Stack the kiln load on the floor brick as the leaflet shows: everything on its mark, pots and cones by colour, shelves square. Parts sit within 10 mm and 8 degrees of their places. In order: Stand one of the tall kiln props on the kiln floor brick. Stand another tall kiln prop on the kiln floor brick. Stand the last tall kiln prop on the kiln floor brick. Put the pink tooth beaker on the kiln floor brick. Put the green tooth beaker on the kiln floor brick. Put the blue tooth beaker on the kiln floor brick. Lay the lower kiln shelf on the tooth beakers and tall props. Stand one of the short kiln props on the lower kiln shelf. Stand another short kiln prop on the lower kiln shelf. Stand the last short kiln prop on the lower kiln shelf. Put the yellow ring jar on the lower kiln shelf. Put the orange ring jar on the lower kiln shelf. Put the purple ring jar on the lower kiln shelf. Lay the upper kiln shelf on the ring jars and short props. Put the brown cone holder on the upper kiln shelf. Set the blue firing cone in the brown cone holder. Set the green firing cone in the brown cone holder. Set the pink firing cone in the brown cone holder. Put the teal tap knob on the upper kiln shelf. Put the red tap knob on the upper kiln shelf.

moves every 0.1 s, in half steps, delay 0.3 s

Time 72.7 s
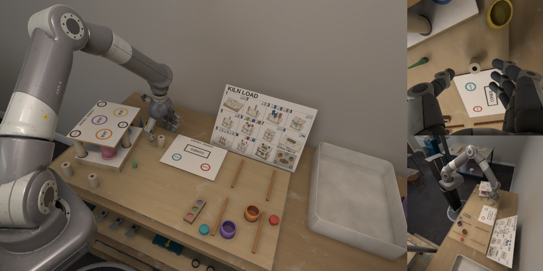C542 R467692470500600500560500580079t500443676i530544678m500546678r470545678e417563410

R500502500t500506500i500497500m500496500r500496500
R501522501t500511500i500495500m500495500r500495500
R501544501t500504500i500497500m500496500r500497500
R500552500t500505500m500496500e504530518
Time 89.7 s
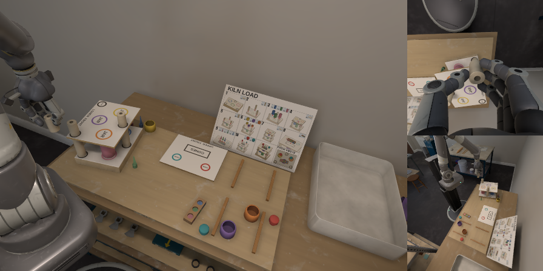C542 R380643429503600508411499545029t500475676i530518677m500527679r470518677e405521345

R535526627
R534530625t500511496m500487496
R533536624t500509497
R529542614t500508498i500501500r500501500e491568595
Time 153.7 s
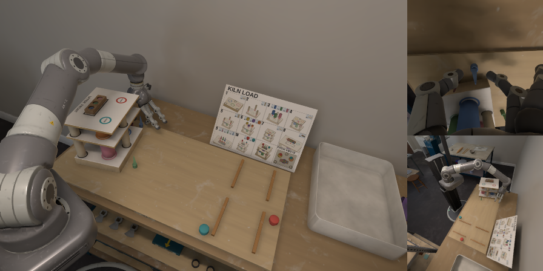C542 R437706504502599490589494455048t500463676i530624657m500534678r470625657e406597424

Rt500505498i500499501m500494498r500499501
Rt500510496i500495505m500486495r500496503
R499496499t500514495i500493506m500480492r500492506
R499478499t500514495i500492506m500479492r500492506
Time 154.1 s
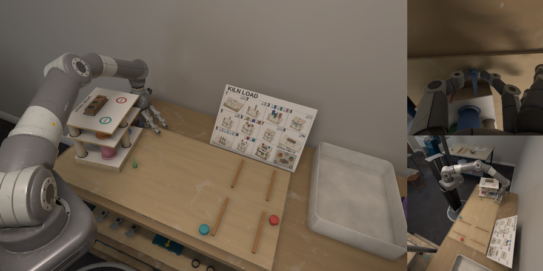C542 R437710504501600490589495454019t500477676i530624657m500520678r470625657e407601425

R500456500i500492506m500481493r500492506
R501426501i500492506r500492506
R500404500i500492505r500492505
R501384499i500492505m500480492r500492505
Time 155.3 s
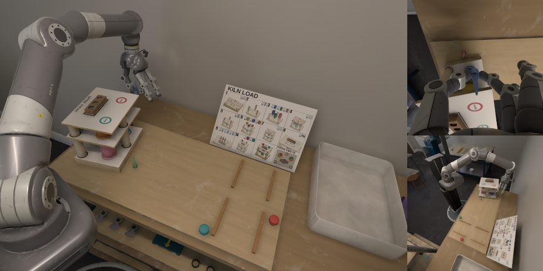C542 R435657501501600491589495455014t500480675i530598675m500517677r470597675e404573416

R430478406497490500500e444426421
R426498399497490500500
R425504395497490500500
R430508404497490500500
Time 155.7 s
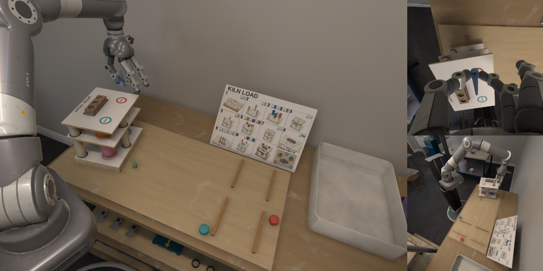C542 R424641486502600491592495461014t500480675i530596676m500517677r470595676e396554402

R440512417497490500500
R453516437499492499500
R468516458
R484516477497498500500
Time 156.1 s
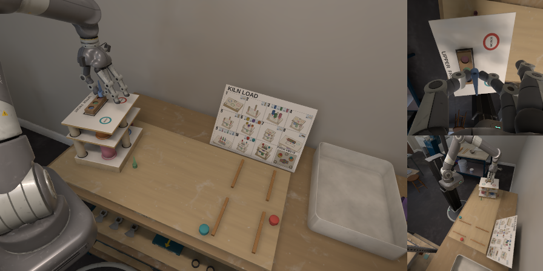C542 R408642465502600491595495468014t500480675i530596676m500517677r470595676e387539382

R495514491
hold
R500502500
hold
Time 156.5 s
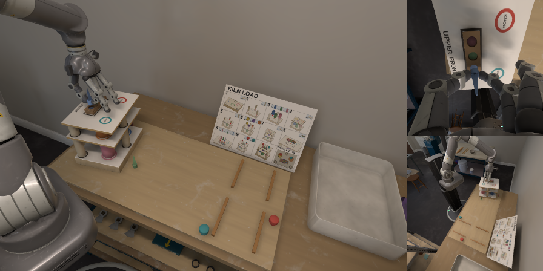C542 R402645457503600491595494471014t500480675i530596676m500517677r470595676e386535374

hold
hold
R500508500
R499518501497498500500
R499518501
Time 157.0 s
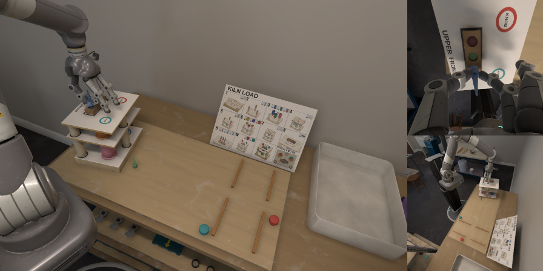C542 R402646457503599490595494471014t500480675i530596676m500517677r470595676e385535375

R499514501
hold
hold
hold
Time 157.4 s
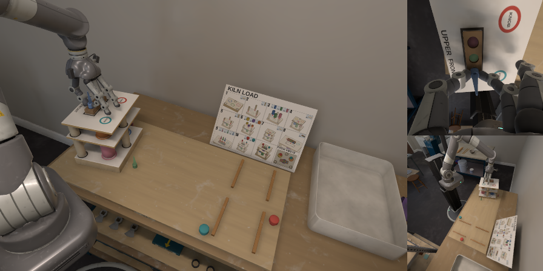C542 R402649457503599489596494472014t500480675i530596676m500517677r470595676e385537377

Rt500510497m500485495
R501500499t500503499m500495498
Rt500499500m500501500
R500498500t500498500m500502500
R500484500t500497500m500503500
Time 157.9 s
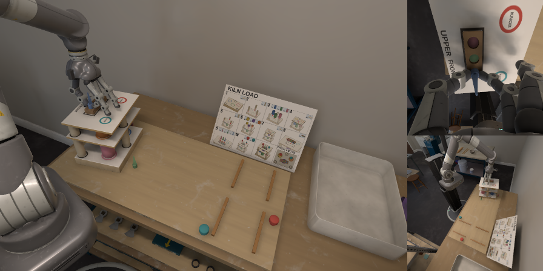C542 R402649457503599489596494472014t500480675i530596676m500517677r470595676e384537377

R500464500t500496500m500504500
R501434499t500488500i500514492m500513500r500515492
R506412497500504500500t500480500i500517490m500521501r500517491
R521402491497518500500t500476500i500516490m500525501r500517490
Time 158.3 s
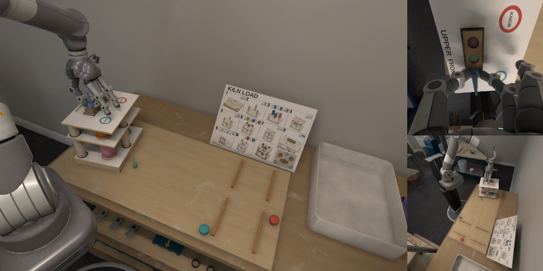C542 R402648457503599489596494472019t500477676i530596676m500520677r470595676e385536376

R541408480496534501500i500516489r500516489e520484478
R561450472493550504500i500513490r500513490
R572498465491562505500r500509492
R579524464491566505500i500504497r500504496
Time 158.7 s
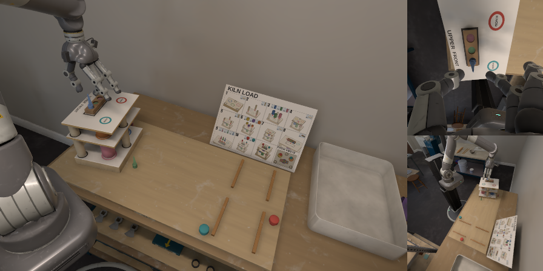C542 R405628455502599489593494463062t500457676i530612667m500542678r470612667e390531369

R579532464493566507500i500505496r500505496
R579532461493564507500i500504496r500505496
R579534461496564507500r500505496
R576536464497564506500i500501499r500501499
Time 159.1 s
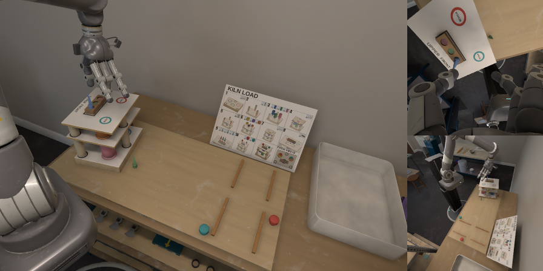C542 R418626449493599485571494430075t500450676i530621660m500548678r470620661e393530369

R572546462498560507500i500504497
R553578471498544507500
R531610484500526503500i500502498e493536565
R513628496499512499500e486548575
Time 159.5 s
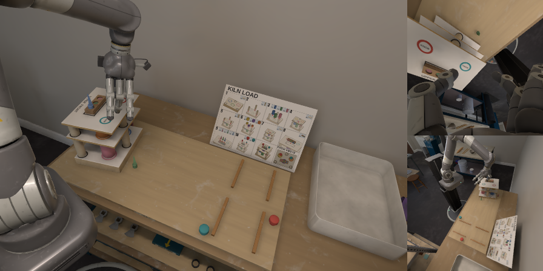C542 R435634440480597488529494404075t500450676i530622660m500548678r470624657e398530372

R501630499e493554573
R500630497e496558571
R500622500e500560566
R499602501e502552554
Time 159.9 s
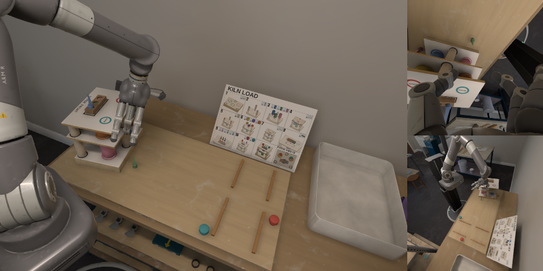C542 R443660436475596492505493400075t500450676i530625656m500548678r470625657e398541389

R497578500e502540540
R497548500e501526524
R499526499
hold
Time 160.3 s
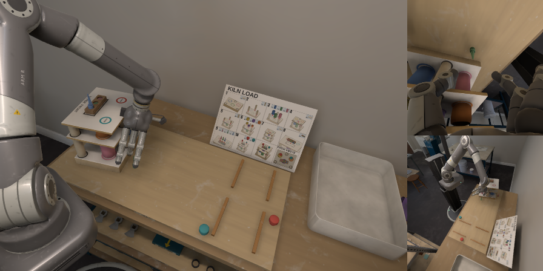C542 R443682436475596492505493400075t500450676i530625656m500548678r470625657e399551399

R499502501
hold
hold
hold
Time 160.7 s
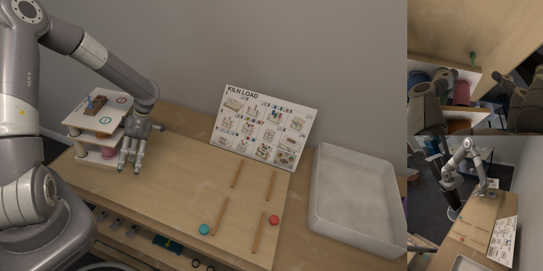C542 R443690436475597492505493400075t500450676i530625656m500548678r470625657e399555403

R500522500t500508500m500492500
R500546500t500512500m500488500
R499570501t500512500m500488500
R499580501t500512500m500488500
R500570500t500512500m500488500
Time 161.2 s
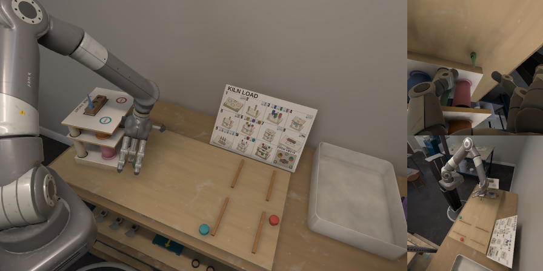C542 R442693436475597492506494400069t500453676i530625656m500545678r470625657e400558406

R501548499t500512500m500487500
R500522500503500500500t500512500m500487500
R500506500t500512500m500489500
Rt500505500m500494500
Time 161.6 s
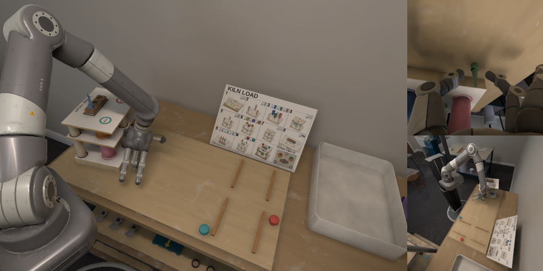C542 R442708436475597492506493400040t500467676i530625656m500530678r470625657e402567413

Rt500505500m500496500
R500496500t500502499i500499501m500495498
R501478499t500508497i500494505m500487495r500496503
R501454499t500512495i500493506m500479491r500493506
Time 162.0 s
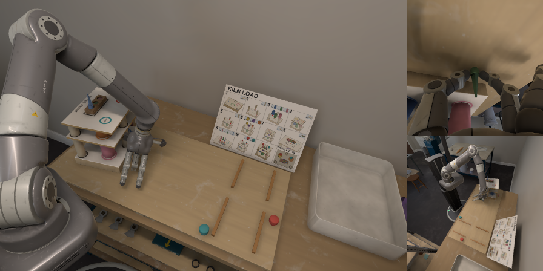C542 R442710437475597493506494400018t500477676i530625656m500519679r470625657e402568413

R500424500t500513495i500493506m500479491r500493506
R500400500t500514495i500492506m500479491r500492506
R500382500i500492506r500492506e480432442
R500372497i500492506r500492506
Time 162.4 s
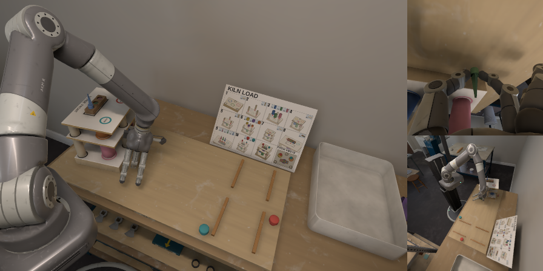C542 R442703436475597493506495400014t500479675i530620661m500516678r470620661e401561408

R500368497i500492505r500492505
R500368500i500492505r500492505
R499368501499498501500i500493504r500493504
R494370506497494500500i500493504r500493504
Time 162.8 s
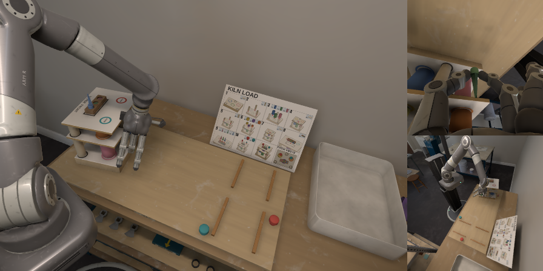C542 R442677436476597494506495400014t500479675i530611668m500516678r470611668e398545393

R478380518497480500500
R460398530499464501500i500495502r500496502
R442428544499448501500
R431456552497438500500i500497501r500497501
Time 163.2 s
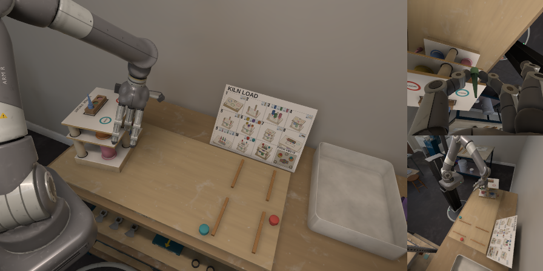C542 R441648437476597493509495401014t500479675i530602673m500516678r470602673e398533377

R427468556497434500500i500496501r500497501
R425470558500434500500
R427470554501434501500i500498501r500497501
R427470551501434501500
